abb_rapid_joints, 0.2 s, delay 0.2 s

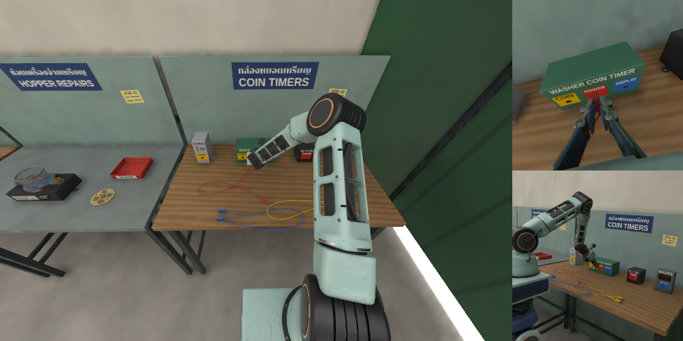R joints 12 55 33 101 -136 35 125, 731 116 86, 77 0 -64, 0 -100 0, 11. Torso joints 417. Base. Camera 2 133 707, 71 -1 -70, -2 -100 0
MoveAbsJ [11.6,55.3,33.4,100.8,-136.2,34.9,125.4], vmax, fine, tool0;
g_MoveTo 11.4;
Set_torso [417.0];
Set_base [0.0,0.0,0.0];

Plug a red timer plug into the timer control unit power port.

MoveAbsJ [10.5,59.4,32.5,96.1,-136.3,34.0,124.1], vmax, fine, tool0;
g_MoveTo 0.0;
